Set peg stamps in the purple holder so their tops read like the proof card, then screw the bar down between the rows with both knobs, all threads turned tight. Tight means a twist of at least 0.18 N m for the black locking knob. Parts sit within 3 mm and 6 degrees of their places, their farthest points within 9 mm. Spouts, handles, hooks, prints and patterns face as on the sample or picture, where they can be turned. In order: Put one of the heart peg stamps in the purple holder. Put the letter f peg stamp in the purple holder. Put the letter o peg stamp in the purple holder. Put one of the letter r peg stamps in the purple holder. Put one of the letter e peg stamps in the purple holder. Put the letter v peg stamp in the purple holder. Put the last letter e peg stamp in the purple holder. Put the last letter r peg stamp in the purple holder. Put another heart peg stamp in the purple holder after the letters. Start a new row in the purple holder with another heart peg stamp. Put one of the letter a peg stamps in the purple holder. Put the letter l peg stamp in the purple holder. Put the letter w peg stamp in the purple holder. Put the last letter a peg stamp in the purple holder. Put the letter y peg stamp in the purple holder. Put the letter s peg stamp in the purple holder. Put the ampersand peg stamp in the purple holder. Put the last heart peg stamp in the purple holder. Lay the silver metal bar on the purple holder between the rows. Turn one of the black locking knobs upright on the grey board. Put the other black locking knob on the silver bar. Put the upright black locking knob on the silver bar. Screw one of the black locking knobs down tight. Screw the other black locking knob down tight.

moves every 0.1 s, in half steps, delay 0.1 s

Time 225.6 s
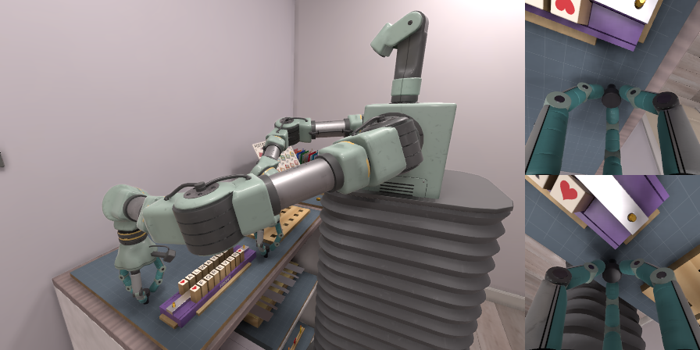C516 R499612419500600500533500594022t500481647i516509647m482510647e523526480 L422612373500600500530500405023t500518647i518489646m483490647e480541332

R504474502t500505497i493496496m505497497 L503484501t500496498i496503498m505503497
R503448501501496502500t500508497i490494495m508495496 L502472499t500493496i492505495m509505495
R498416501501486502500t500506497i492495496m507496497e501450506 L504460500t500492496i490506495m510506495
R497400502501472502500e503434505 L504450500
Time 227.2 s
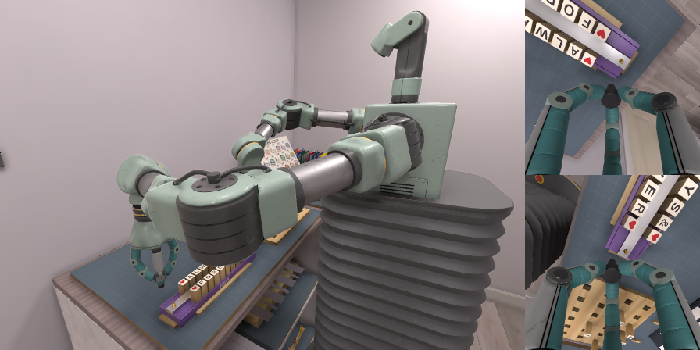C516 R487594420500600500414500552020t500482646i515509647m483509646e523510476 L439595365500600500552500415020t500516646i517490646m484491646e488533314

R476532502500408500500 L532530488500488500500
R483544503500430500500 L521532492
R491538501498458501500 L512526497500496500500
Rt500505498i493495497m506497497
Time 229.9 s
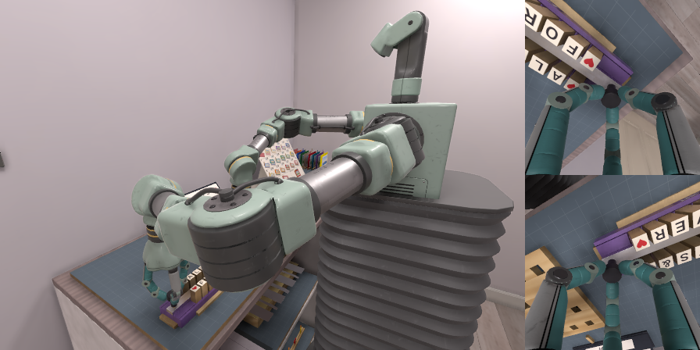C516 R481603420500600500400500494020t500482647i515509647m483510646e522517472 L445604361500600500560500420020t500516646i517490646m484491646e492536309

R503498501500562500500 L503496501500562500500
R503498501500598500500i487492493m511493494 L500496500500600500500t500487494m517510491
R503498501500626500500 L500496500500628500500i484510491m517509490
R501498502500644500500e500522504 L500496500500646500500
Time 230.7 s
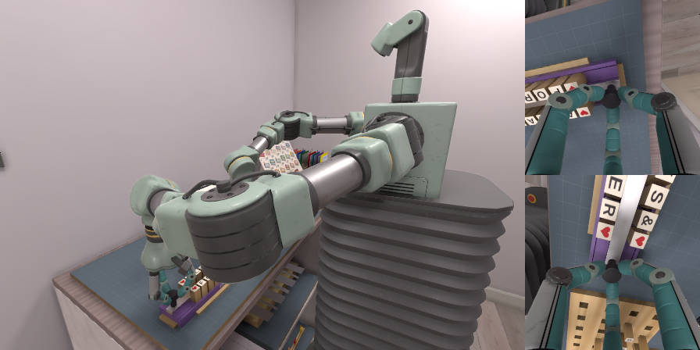C516 R481604420500600500440500580019t500482647i515508647m484509646e522520473 L445604361500600500466500406019t500516646i516489646m484492646e492534310

R503498505501660502500 L502496503501662502500
R503498505500658500500t500510495m510492495 L502496503501660502500i485511491m518508491
R503498505500658500500 L502496503501660502500
R505498504498658501500t500511495 L504496502498660501500
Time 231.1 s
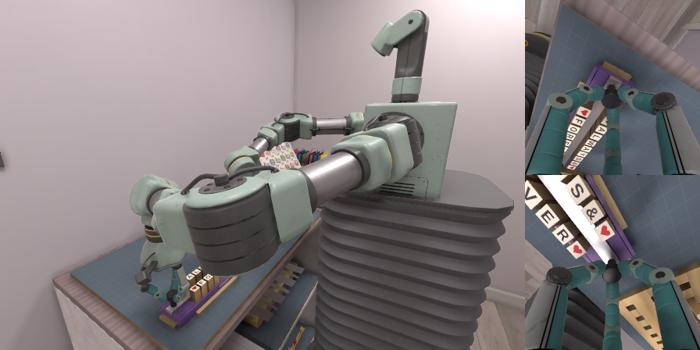C516 R481604421500600500518500598019t500482647i515508647m484509646e522522474 L444604362500600500407500462019t500516646i516489646m484492646e491532310

R505498504500660500500 L505496504498662501500
R505498504500660500500i487492493m512492494 L505496504498662501500
R505498504500660500500t500513494i485491492m513492493 L505496504500662500500
R506498503500660500500t500514493i484490490m515491491 L505496501500662500500
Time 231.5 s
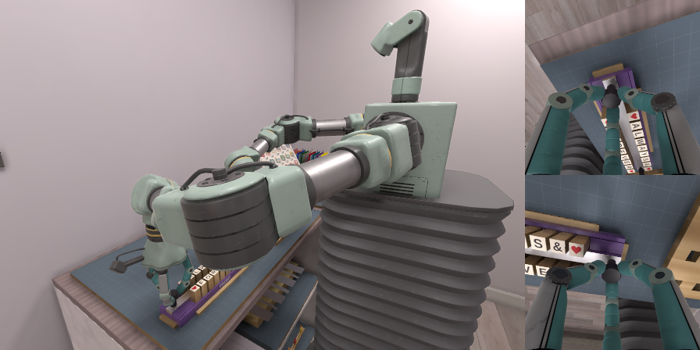C516 R481604421500600500584500555019t500482646i514508647m483509646e522524475 L444604362500600500409500542019t500516646i516490646m484492646e491530310

R506498503500660500500t500515493i483490490m516490491 L505496501500660500500e492484507
R505498501500660500500 L505496501500660500500
R505498501500658500500 L505496501500660500500
R505498501500658500500 L507496500500662500500i485511491m518507490
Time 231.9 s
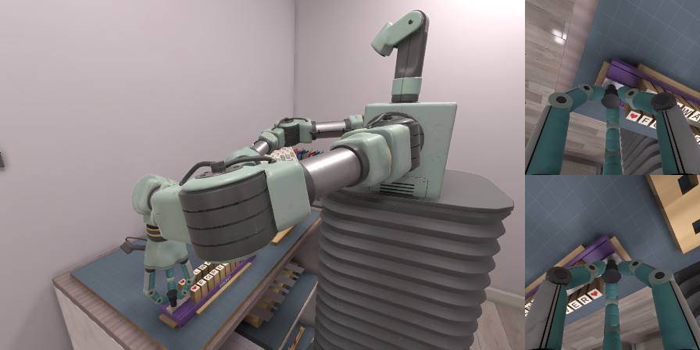C516 R481604421500600500597500476019t500482646i514508646m483509646e523527476 L445604362500600500470500595019t500516646i516490646m484492646e490528311

R505498501500658500500 L506496499500662500500
R504498500500660500500 L506496499500662500500
R504498500500660500500e504536500 L503496498500660500500
R504498500500660500500 L503496498500660500500
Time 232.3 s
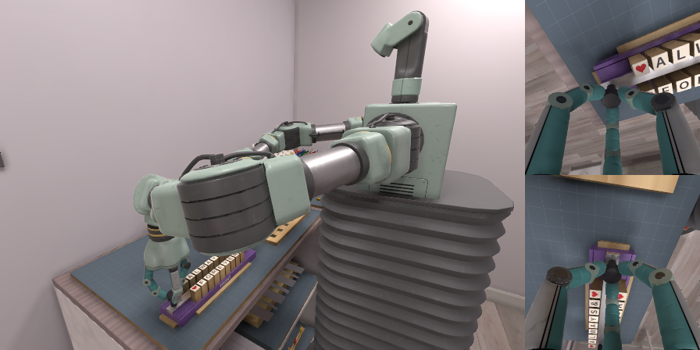C516 R482604421500600500549500413019t500482646i514508646m483509646e523530477 L445604362500600500550500587019t500516646i516490646m485491646e490527311

R504498500498656501500 L503496498500658500500t500489495i487509493m515506493
R504496500500642500500 L503496498500646500500t500491496i489508494m512505494
R504498500500622500500i484488490 L503496498501626502500
R504496500500584500500 L503496498501586502500
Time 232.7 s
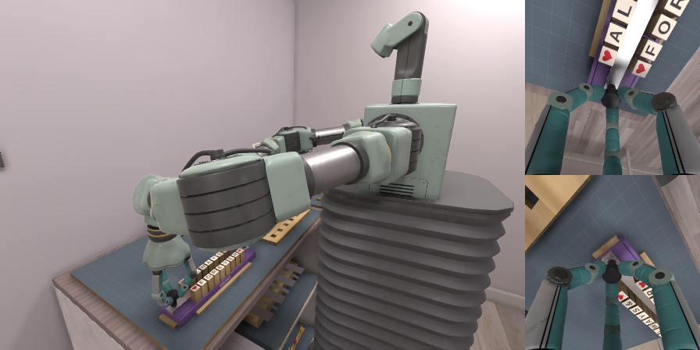C516 R482604421500600500471500404019t500482646i514509646m484509646e524536477 L445604362500600500597500523019t500516646i517490646m485491646e490525310

R504498500500550500500
hold
L503496501498508501500
hold
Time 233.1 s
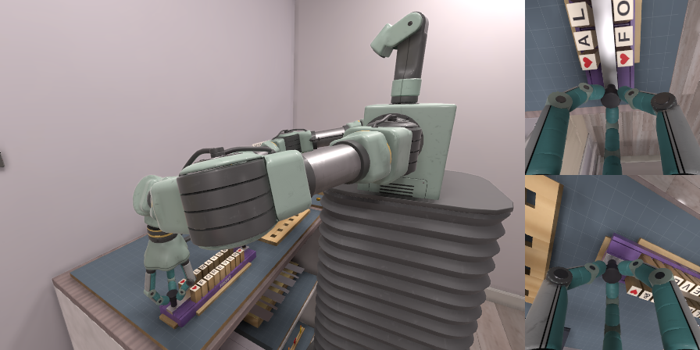C516 R482604420500600500439500421019t500483646i514508647m484509646e524538477 L445604362500600501599500487019t500516646i517490646m485491646e490525310

hold
L503496501500500500500
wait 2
Rt500511495i488491493m512492493 Lt500493497i491506496m509504496
Rt500504499i496497498m504497498 Lt500498499i497502499m503501499
Rt500499500i501500500m499500500 Lt500501500i501500500m499500500
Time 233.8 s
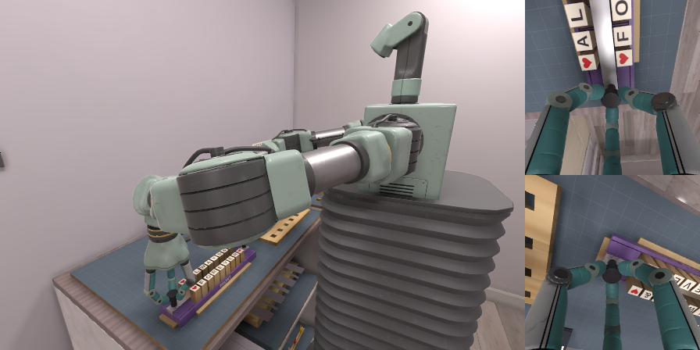C516 R482604420500600500438500422020t500482646i514509647m483509646e524538477 L445604362500600500599500486020t500516646i517490646m485491646e490525310

Rt500498500i502501500m498501500 Lt500502500i502499500m498499500
Rt500497500i503501500m498501500 Lt500503500i503498500m497498500
Rt500496500i503502500m497502500 Lt500504500i503498500m497498500
Rt500496500i505503500m496502500 Lt500506500i504498500m497498500
R503496501t500497500 Li501499500m497499500
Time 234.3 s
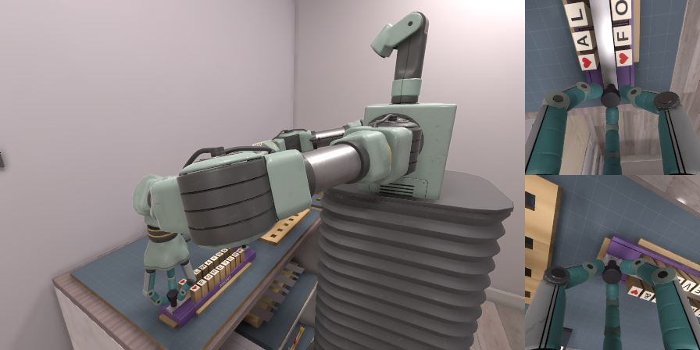C516 R482604420500600500438500422026t500479647i517510647m481511646e524538477 L445604362500600500599500486027t500520647i520488646m482489646e490525310

Rt500498500m499501500
hold
R503496501498494501500m501500500 L503496501500496500500
R503496501498470501500 L504496502500470500500e496496505
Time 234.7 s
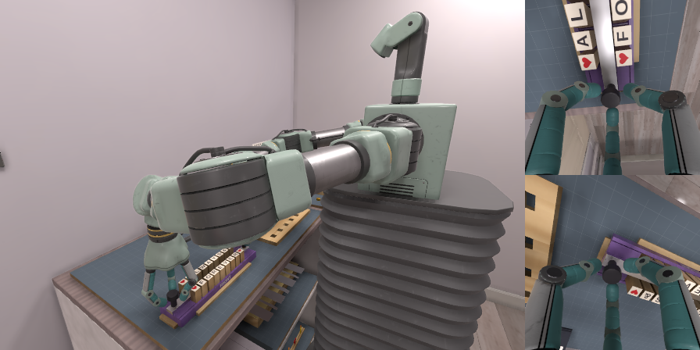C516 R482604420500600500438500421033t500476647i521513647m478513646e524538477 L445604362500600500599500486033t500524647i521487646m479488646e490525310

R504498502500438500500 L504496502500438500500
R504498502501398502500 L504496502500398500500
R505498504501370502500 L502496503500370500500
R504498502500350500500 L502498503500352500500
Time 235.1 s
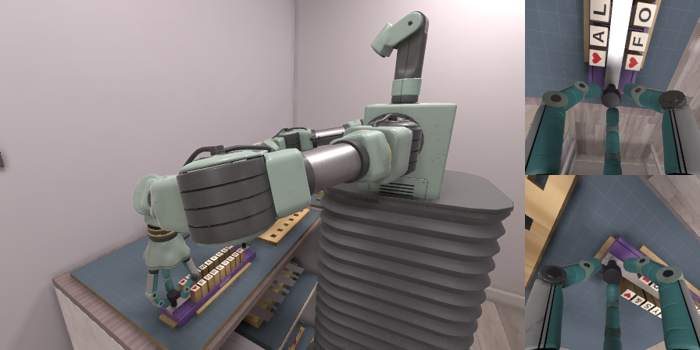C516 R482604421500600500466500406033t500476647i521513647m479513646e524536477 L445604362500600500599500517033t500524647i521487646m479488646e490525310

R502496503500342500500 L500496504500342500500
R502496503500340500500 L502498503500340500500
R500496504501338502500 L502496503500338500500
R502496503501338502500 L502496503500338500500
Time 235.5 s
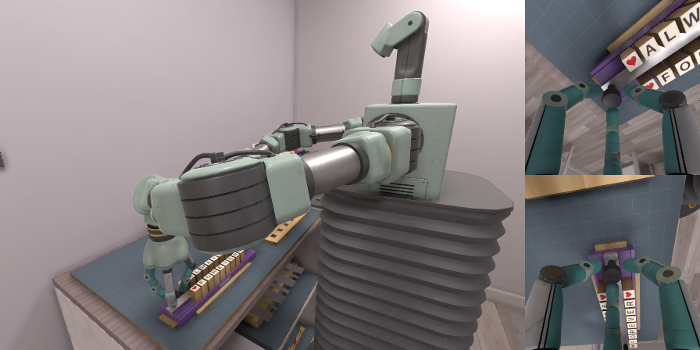C516 R482604421500600500544500410033t500476647i521513647m479513646e523531477 L445604362500600500556500583033t500524647i521487646m479488646e490526311

R502498503501338502500e498482492 L499496503500338500500
R502498503500338500500 L498496501500338500500
R501498502500338500500 L500498500500338500500
R499496503500338500500 L500498500500338500500
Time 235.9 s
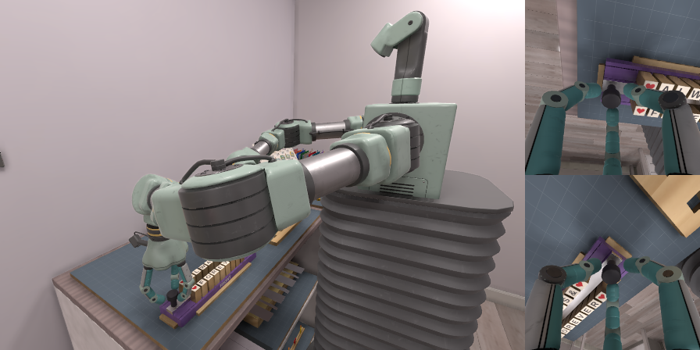C516 R481604421500600500596500472033t500476647i521513647m479513646e523527477 L445604362500600500477500597033t500524647i521487646m479488646e490528311

R501496502500338500500 L500496500500336500500e498508504
R500496500501338502500 L500496500500336500500
R500496500501338502500 L500496500498336501500
R502498499501338502500 L502496499498338501500
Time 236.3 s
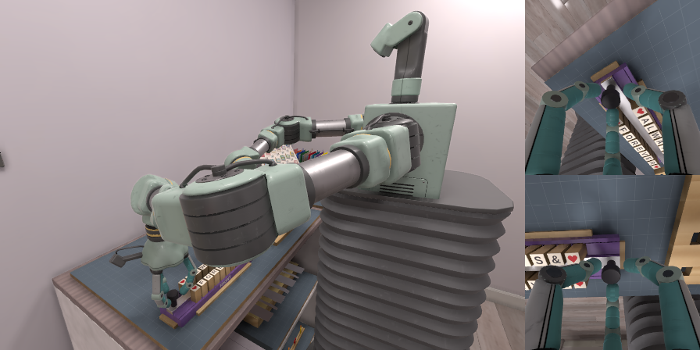C516 R481604421500600500585500552033t500476647i521513647m479513646e522524475 L444604362500600500412500548033t500524647i521487646m479488646e490530311

R502498499500338500500 L503496498500338500500
R502498499500338500500 L503496498500338500500
R503498498500338500500 L503496498500338500500
R504496500500338500500 L504498500500338500500
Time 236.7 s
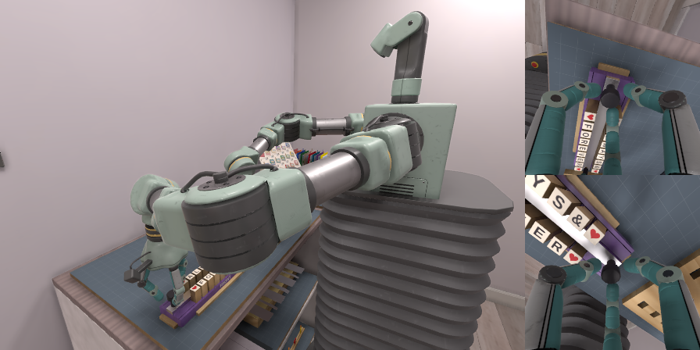C516 R481604421500600500518500598033t500476647i521513647m479513646e522521474 L444604362500600500406500467033t500524647i521487646m479488646e491532310

R504496500500338500500 L504498500500338500500
R504496500500338500500 L504496500500338500500
R504498500500338500500 L506496499500338500500
R504498500500338500500 L507496500500338500500e499508503
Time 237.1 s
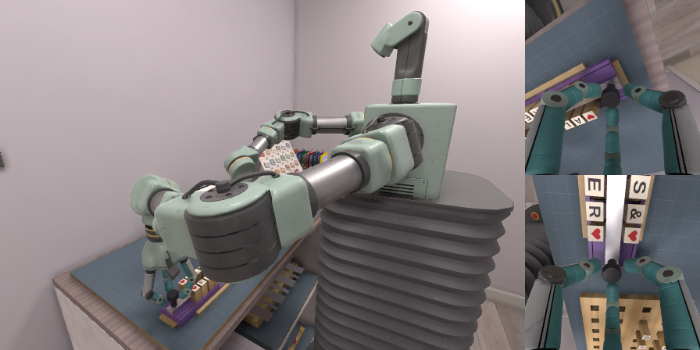C516 R481604421500600500440500580033t500476647i521513647m479513646e522519473 L444604362500600500461500408033t500524647i521487646m479488646e491534310

R505498501501340502500 L505498501500340500500
R505496501500352500500 L505496501500352500500
R505496501500374500500 L505496501500374500500
R505496501500414500500 L505496501500414500500
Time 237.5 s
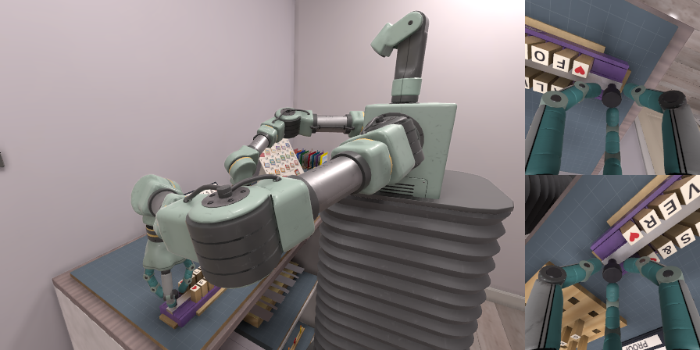C516 R481604421500600500401500512033t500476647i521513647m479513646e522517472 L445604362500600500540500408033t500524647i521487646m479488646e492535310

R505498501500450500500 L504496502500450500500
R504498500
hold
hold
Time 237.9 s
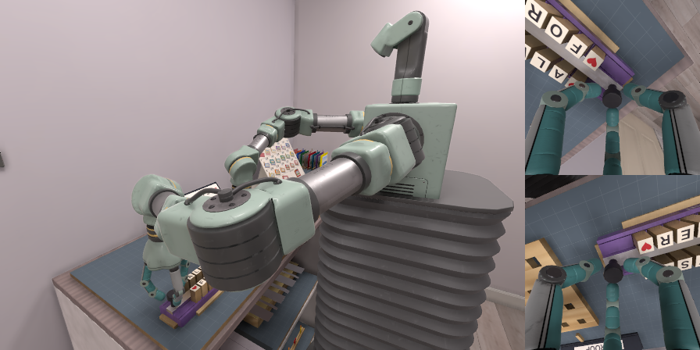C516 R481604421500600500402500482033t500476647i521513647m479513646e522517472 L445604362500600500565500424033t500524647i521487646m479488646e492536310

hold
Rt500504500i496497500m503498500 Lt500496500i497502500m503502500
Rt500505500i495497500m504498500 Lt500495500i496502500m504502500
Rt500505500m504497500 Lt500495500i496502500m504502500
Rt500505500i495497500m504497500 Lt500495500i496503500m504502500
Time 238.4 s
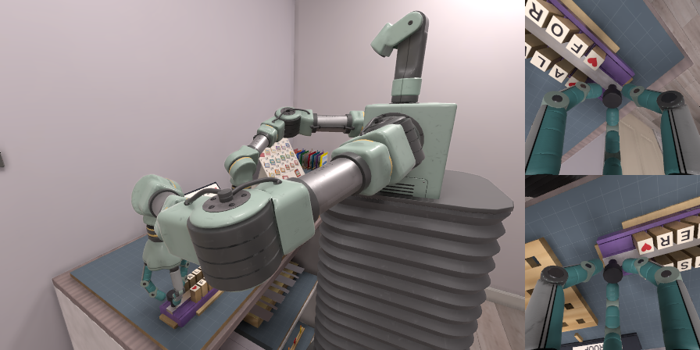C516 R481604421500600500402500482028t500478647i519511647m481512646e522517472 L445604362500600500565500424028t500522647i519488646m481489646e492536310

Rt500505500i495497500m504497500 Lt500495500i496503500m504502500
Rt500501500i498499499m501500500 Lt500499500i496503500m501500500
Rt500505497i492495495m507496496 Lt500497498i497502498m504502498
Rt500510494i486492491m514492492 Lt500492496i490506495m511506495
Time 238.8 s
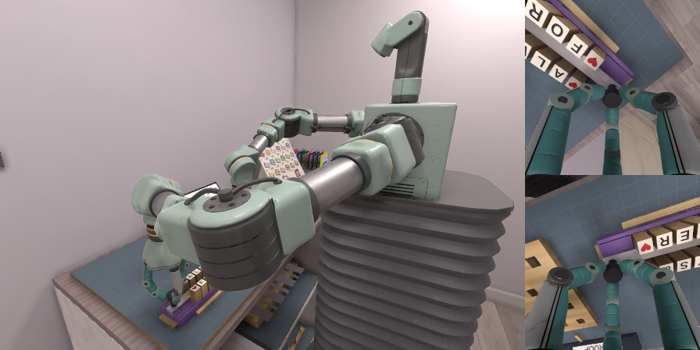C516 R481604421500600500402500482022t500482647i516510648m483510647e522517472 L445604362500600500565500424022t500518647i516490647m483490647e492536310

Rt500514493i481489489m518490490 Lt500489495i488507493m514508493
Ri482490490
R504496502500506500500 L503496501500506500500m512507494
R504496502500530500500 L503496501500530500500
R504496502500562500500 L503496501500562500500
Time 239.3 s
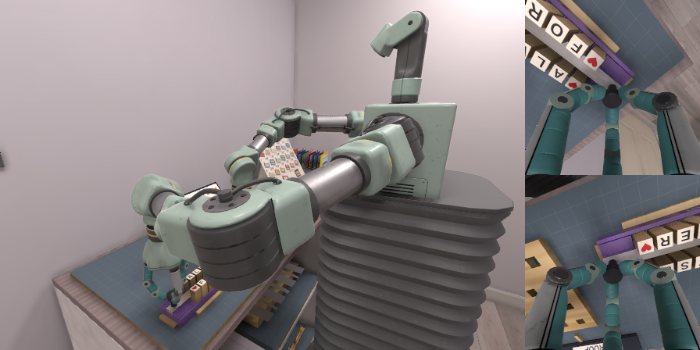C516 R481604421500600500402500482019t500483646i515509646m484509646e522517472 L445604362500600500565500424020t500517646i516491646m484491646e492536310

R503496501500602500500e501512502 L502496499499600503500
R503496501500630500500 L502496499499630503500
R503496501500650500500 L502496499501648502500
R503496501501658502500 L502496499500658500500
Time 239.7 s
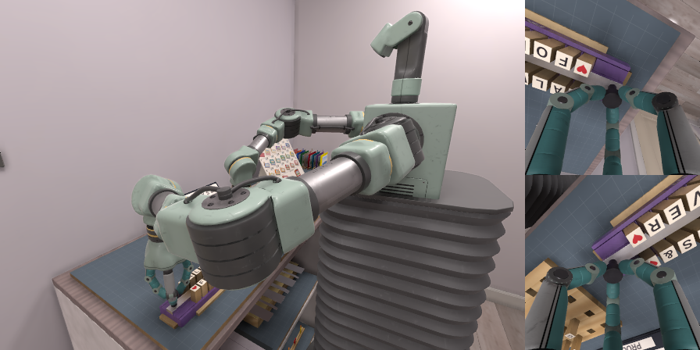C516 R481604421500600500403500523019t500483646i516508646m485510646e522518472 L445604362500600500529500404020t500517646i515491646m484491646e492535310

R503496501501662502500 L502496499500660500500
R503496501500662500500i481492490m515489491 L502496499498662501500
R504496502498662501500e498522504 L502496499498662501500
R504496502498662501500 L503496501498662501500i488508494m513508493
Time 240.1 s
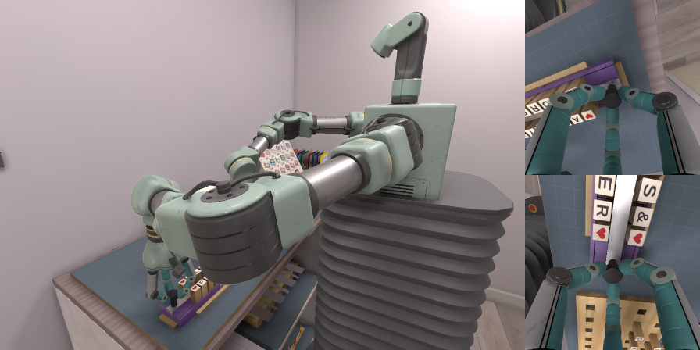C516 R481604421500600500450500586019t500483646i516508646m485510646e522519472 L445604362500600500451500413019t500517646i515490646m484491646e492534309

R504496502500662500500 L503496501500662500500
R504496502500662500500 L503496501500662500500t500489495i487510492m516509491
R504496502500662500500 L503496501500662500500
R504496502500664500500 L503496501500662500500m517508491
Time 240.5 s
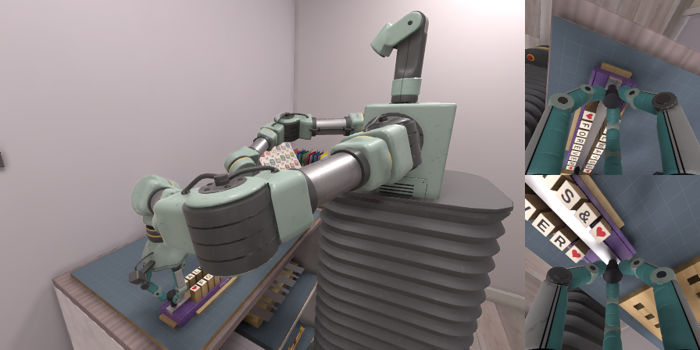C516 R481604421500600500530500595019t500483646i516508646m484509646e522522474 L445604362500600500403500478019t500517646i515490646m483491647e491532310

R504496502500664500500 L503496501500662500500t500487494i486511491m519509490
R504496502500664500500 L503496501500662500500e494486506
R503496501500662500500e502530503 L503496501500662500500
R503496501500662500500 L503496501500662500500e494484506
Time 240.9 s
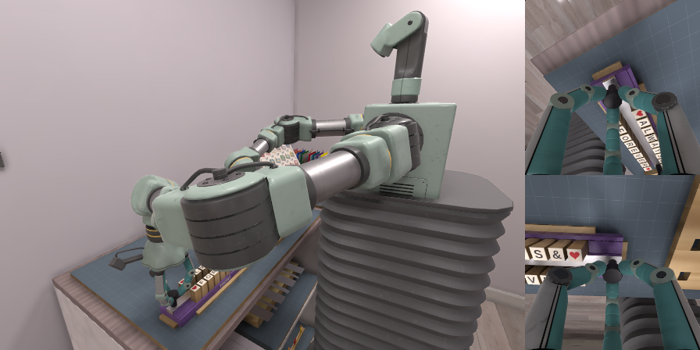C516 R481604421500600500591500541019t500483646i515508646m484509646e522524475 L445604362500600500418500557019t500517646i515491646m483491646e491530310

R504496502500662500500 L503496501501662502500
R504496502500662500500 L503496501499662503500
R504496502500664500500 L503496501501662502500
R505496501500664500500 L503496501498662501500
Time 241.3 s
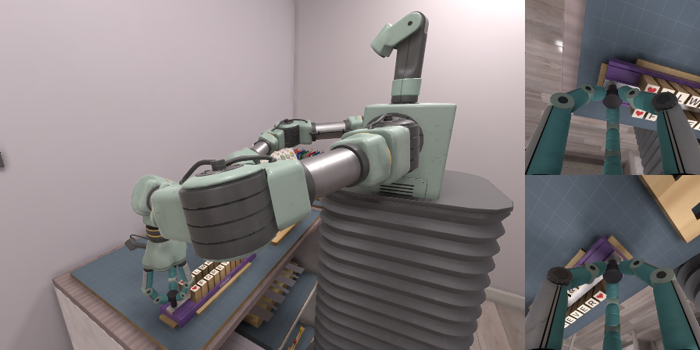C516 R481604421500600500592500461019t500483646i515509646m484509646e523528476 L445604362500600500487500599019t500517646i515491646m483491646e490528310

R505496501500664500500 L503496501498662501500
R504496500500662500500 L503496501498662501500
R503496501498662501500 L503496501500662500500
R503496501498660501500 L503496501500660500500
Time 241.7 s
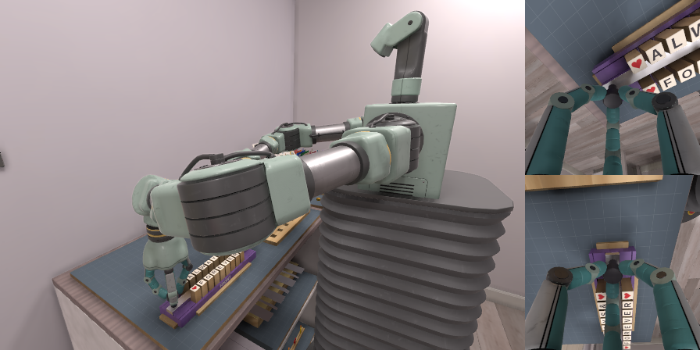C516 R481604421500600500532500405019t500483646i515509646m484509646e523532476 L445604362500600500565500576019t500517646i515491646m484492646e490527311

R503496501498646501500 L503496501500646500500
R504496502500626500500 L504496500500626500500t500491496i490507495m513505494
R504496502500586500500 L504496500500588500500e494488506
R504496502500550500500
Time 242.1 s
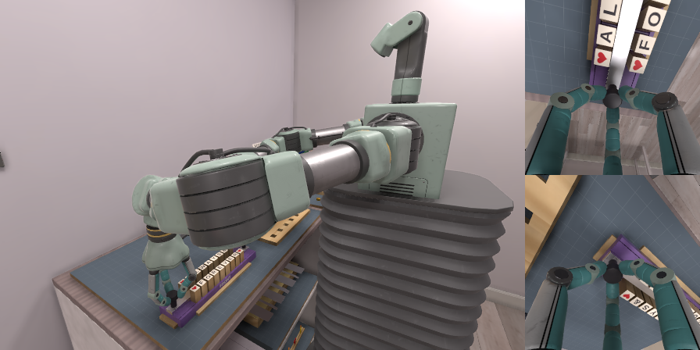C516 R481604421500600500457500410019t500483646i515509646m484509646e524536477 L445604362500600500600500510019t500517646i515491646m484491646e490525311

Lm513506493
hold
hold
hold
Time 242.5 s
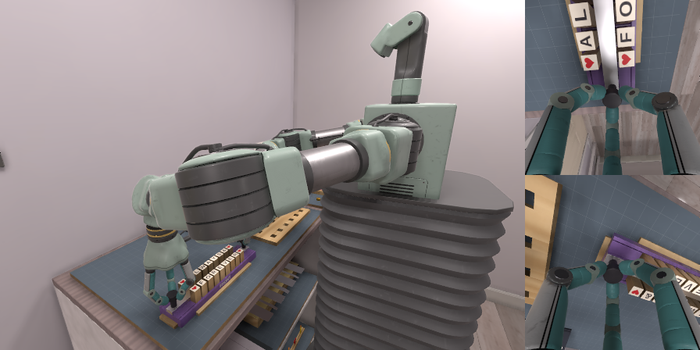C516 R481604421500600500438500421019t500483646i515509646m484509646e524537477 L445604362500600500599500488019t500517646i516491646m484491646e490524311

Rt500509496i486494493m512491493 Lt500493497i492505496m509505496
Rt500503499i495498498m504497498 Lt500498499i497502499m503502499
Rt500499500i501500500m499500500 Lt500501500i501500500m499500500
Rt500498500i502501500m498501500 Lt500502500i502499500m498499500
Rt500497500i502501500m497501500 Lt500503500i503499500m498498500
Rt500496500i503502500m497502500 Lt500504500i504498500m497498500
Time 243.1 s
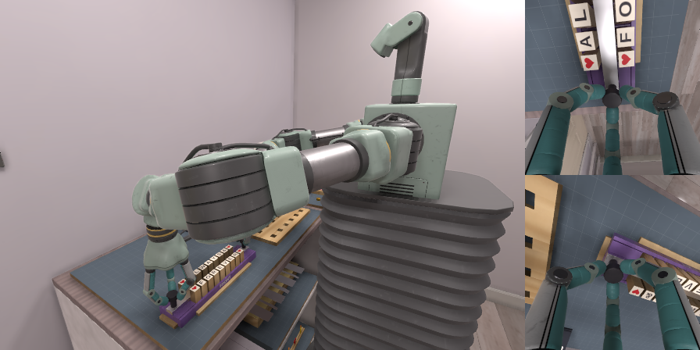C516 R481604421500600500438500421023t500482646i517510647m483511646e524537477 L445604362500600500599500488023t500519647i517490647m482490647e490524311

Rt500495500i504502499m497502500 Lt500505500m496498500
Rm498501500 Lm498499500
Ri502501500 Li501499500
Rm499500500
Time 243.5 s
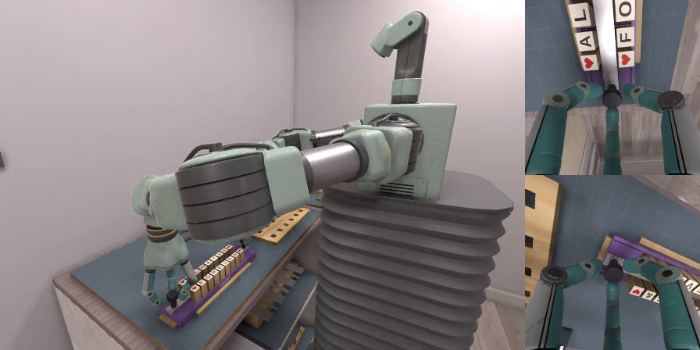C516 R481604421500600500438500421031t500477646i521512646m480512646e524537477 L445604362500600500599500488031t500524647i521488647m479488647e490524311

R503496501500496500500 L503496501500496500500
R503496501500470500500 L501496502500470500500
R503496501500438500500 L501496502500438500500
R503498501500400500500 L502498503500400500500
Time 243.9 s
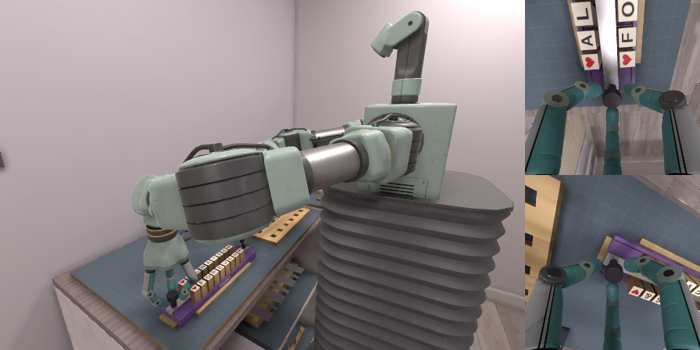C516 R481604421500600500443500418033t500476646i522513647m479512646e524537477 L445604362500600500600500494032t500524647i521488647m479488647e490524311

R503498501500370500500 L503498501498372501500
R503498501500352500500 L503498501498354501500
R503496501500344500500 L503496501498344501500
R503496501500340500500t500499500 L503496501501340502500
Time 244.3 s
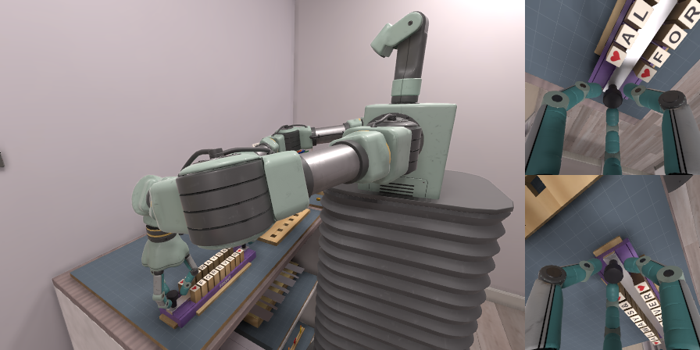C516 R481604421500600500503500400033t500476646i522513647m479512646e523533477 L445604362500600500584500554032t500524647i521488647m479488647e490525311

R503496501501340502500 L503496501501340502500
R503498501501340502500e498484492 L502496499501340502500
R504498500500340500500 L502496499500340500500
R504498500500338500500 L502496499500340500500
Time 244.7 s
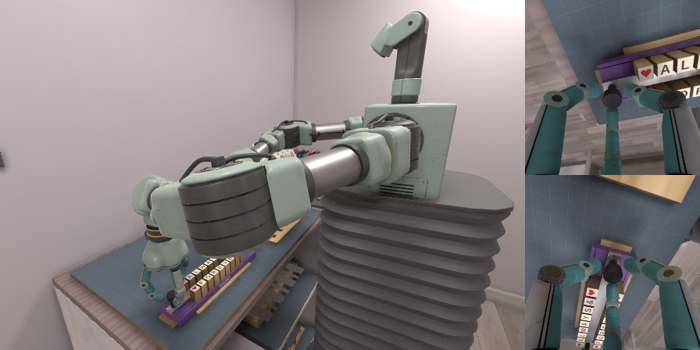C516 R481604421500600500576500434033t500475646i522513647m479512646e523529476 L445604362500600500518500598032t500524647i521488647m479488647e490527310

R503496501500338500500 L503496501500338500500
R503496501500338500500 L503496501500338500500e498506504
R503498501500340500500 L504496500500338500500
R503498501500340500500 L504496500500340500500
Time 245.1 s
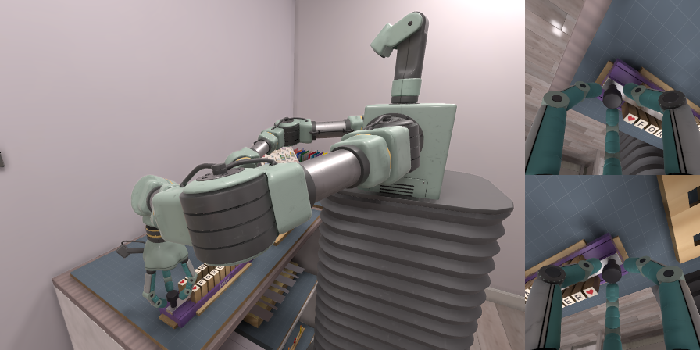C516 R481604421500600500599500512033t500475646i522513647m479512646e523526475 L445604362500600500439500580032t500524647i521488647m479488647e491529310

R503496501500340500500 L504496500500340500500
R504496500500338500500 L504498500500340500500
R504496500498338501500 L503498501500340500500
R504498500498338501500 L504498500500338500500
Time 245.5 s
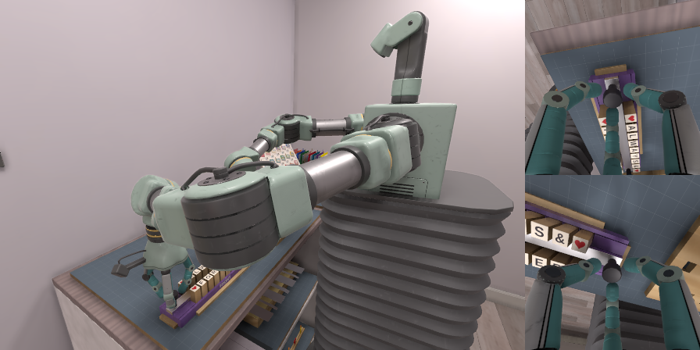C516 R481604421500600500559500581033t500475646i522513647m479512646e522523474 L445604362500600500400500510032t500524647i521488647m479488647e491530310

R505498501500338500500 L503496501500338500500
R504498502501338502500 L504496502500338500500
R504496502501338502500 L504496502500340500500
R503496501500340500500 L505496501500340500500
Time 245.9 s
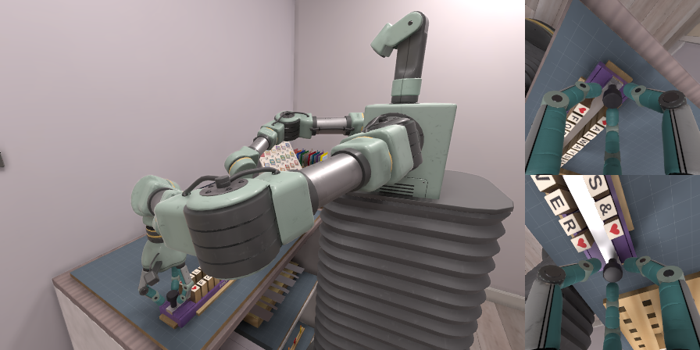C516 R481604421500600500479500598033t500475646i522513647m479512646e522520473 L445604362500600500426500433032t500524647i521488647m479488647e492533310

R503496501500340500500 L504496502500340500500
R503498501500340500500 L504498502500340500500
R504498502500342500500 L503498501500342500500e497512506
R504498502500354500500 L503496501500356500500
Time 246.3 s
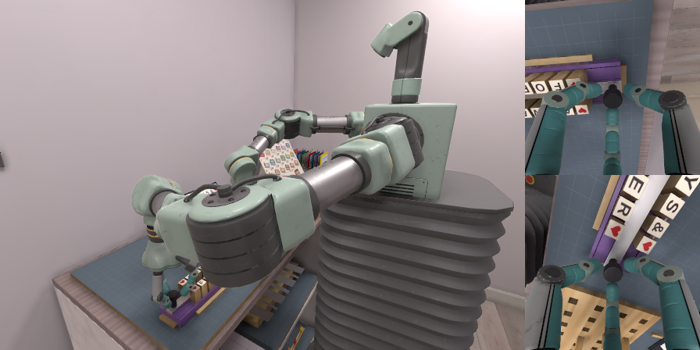C516 R481604421500600500414500551033t500475646i522513647m479512646e522518472 L445604362500600500499500400032t500524647i521488647m479488647e492535309

R504498502500376500500 L503496501500376500500
R504496502500414500500 L503496501500414500500
R503496501500450500500 L503496501500450500500
hold
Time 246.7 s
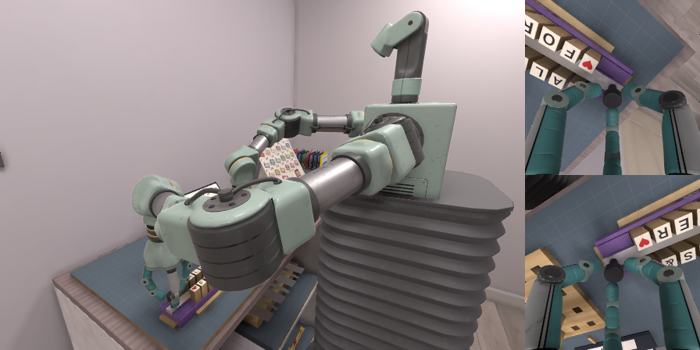C516 R481604421500600500400500492033t500475646i522513647m479512646e522517472 L445604362500600500557500418032t500524647i521488647m479488647e492536310

L503496501
hold
hold
Rt500503500i496498500m503498500 Lt500496500i496502500m504502500
Rt500504500i495497500m504498500 Lt500495500i495503500m505503500
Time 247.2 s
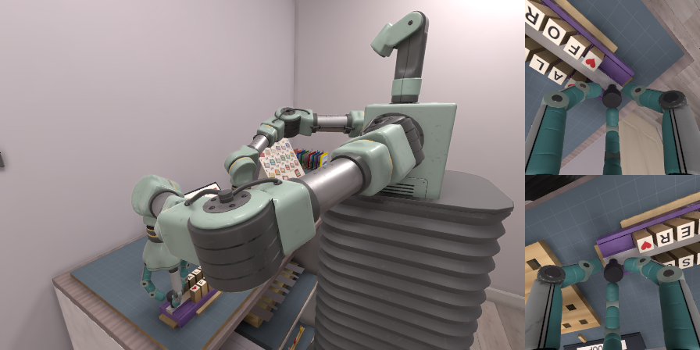C516 R481604421500600500401500486033t500475646i522513647m479512646e522517472 L445604362500600500562500421032t500524647i521488647m479488647e492536310

Rm504498500 Lt500495500
R504498500t500504500i495497500m504498500 Lt500495500i495503500m505503500
Rt500504500i499500499m504498500 Lt500495500i495503500m501501500
Rt500504500i500500499m504498500 Lt500499500i499501499m502501499
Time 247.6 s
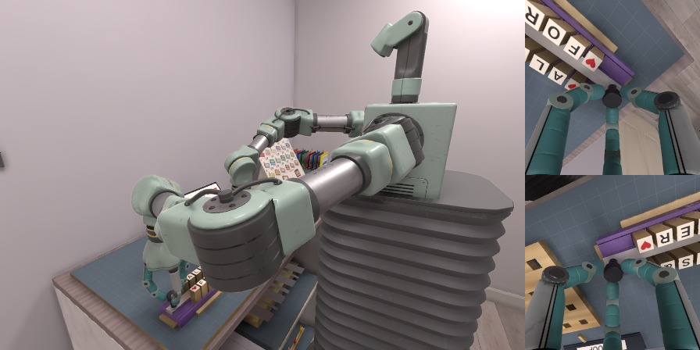C516 R481604421500600500401500486025t500479646i518510647m483510646e522517472 L445604362500600500562500421023t500519647i517490647m483490647e492536310

Rt500504500m500500499 Lt500495497i492504495m509505495
Rt500502499i494496498m504497498 Lt500490495i486508492m515509492
Rt500506496i487492494m511493494
Rt500511494i481489491m518489491
R504498502500506500500t500508496i487492493m513492493 L504496502500504500500
